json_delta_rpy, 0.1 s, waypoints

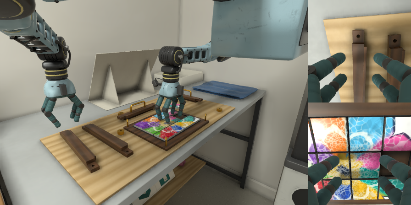R 325 -16 49, 0 0 -100, -1 -100 0, 57, tips 19 -37 131, 19 37 131, -19 36 131, -19 -36 131. L 509 301 84, 0 0 -100, -8 -100 0, 40, tips 19 28 131, 19 -28 131, -19 -28 131, -19 28 131. Base. Camera -76 490 332, 65 -68 -34, -72 -69 -1

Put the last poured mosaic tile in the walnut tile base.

{"right": {"position": {"x": 7.1, "y": -11.9, "z": 16.0}, "rotation": {"roll": -0.1, "pitch": 0.1, "yaw": 0.0}, "grip": 0.52, "thumb": {"thumb_x": 0.0, "thumb_y": -0.5, "thumb_z": 0.0}, "index": {"index_x": 0.0, "index_y": -0.1, "index_z": 0.0}, "middle": {"middle_x": 0.0, "middle_y": 0.8, "middle_z": 0.0}, "ring": {"ring_x": 0.0, "ring_y": 0.1, "ring_z": 0.0}}, "left": {"position": {"x": -0.1, "y": -0.3, "z": 0.1}, "grip": 0.34, "thumb": {"thumb_x": 0.0, "thumb_y": 0.0, "thumb_z": 0.5}, "index": {"index_x": 0.0, "index_y": 0.2, "index_z": -0.3}, "middle": {"middle_x": 0.0, "middle_y": 0.3, "middle_z": -0.2}, "ring": {"ring_x": 0.0, "ring_y": -0.2, "ring_z": -0.2}}, "base": {"forward": 0.5, "left": 0.1, "turn_left": 0.0}}
